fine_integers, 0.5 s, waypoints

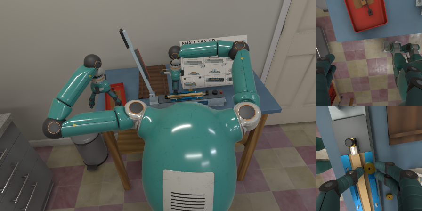R 407 74 96, -1 2 -100, 100 6 -1, 20, tips 0 -19 145, 12 18 146, -12 18 147. L 183 404 173, 0 0 -100, 0 -100 0, 126, tips 0 75 145, 12 -74 147, -12 -74 147. Base. Camera -548 11 826, 74 13 -66, 11 -99 -8
40673,7408,9606,-21460,-22679,-125,1970,0,-1882,14527,1152,1815,14636,-1152,1781,14664,18327,40388,17338,31410,4,-1,12610,0,7512,14545,1151,-7404,14655,-1151,-7405,14655,0,0,0

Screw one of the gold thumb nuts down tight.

40802,7289,9492,-5122,-30894,-231,1686,0,-1790,14587,1152,1649,14690,-1152,1612,14718,18285,40412,17351,31413,3,-1,12610,0,7513,14545,1152,-7404,14655,-1152,-7405,14655,-6,9,0
